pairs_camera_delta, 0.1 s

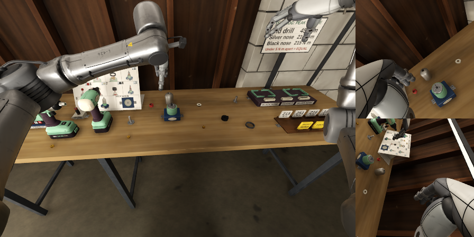R 393 -297 501, 16 17 97, -92 -34 21, 104, tips 9 -10 133, 25 112 135, 7 113 135, -11 113 131. L -59 -157 571, 0 76 65, 4 65 -76, 104, tips 9 10 133, 25 -112 135, 6 -113 135, -11 -113 131. Base. Camera 1486, 0 -76 -65

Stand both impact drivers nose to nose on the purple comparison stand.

R: position x=-43 y=+56 z=+18 rotation rx=-12.0 ry=-6.8 rz=-5.5 thumb thumb_x=+0 thumb_y=+0 thumb_z=+0 index index_x=+0 index_y=+0 index_z=+0 middle middle_x=+0 middle_y=+0 middle_z=+0 ring ring_x=+0 ring_y=+0 ring_z=+0 | L: position x=+0 y=+0 z=+0 rotation rx=+0.1 ry=+0.0 rz=+0.0 | base forward=+0 left=+0 turn_left=+0.0
